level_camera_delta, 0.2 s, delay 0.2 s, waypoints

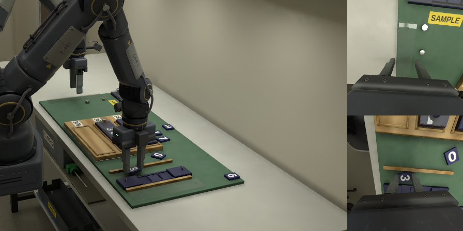R -72 695 1380, 0 100 0, 78 0 63, 35. L -318 671 1945, 0 100 0, 48 0 -88, 57. Base. Camera 726, 2 36 93, 100 -6 0

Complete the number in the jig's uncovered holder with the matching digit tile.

R496463547500501501491 L500499500500499501500 B500500500
